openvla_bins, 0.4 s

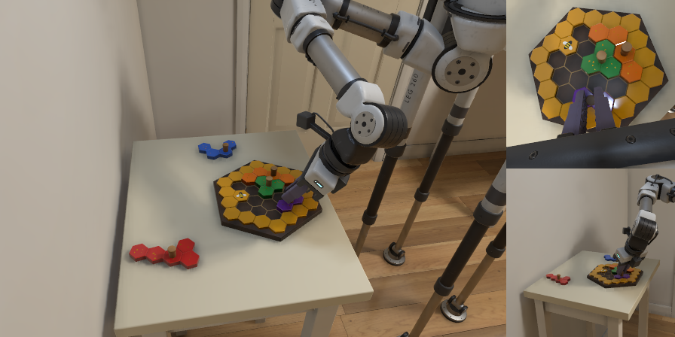R 73 47 730, -53 50 69, 40 -56 72, 12. Camera 1390, 4 -77 -63

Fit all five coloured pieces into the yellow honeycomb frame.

128 128 128 129 127 129 59
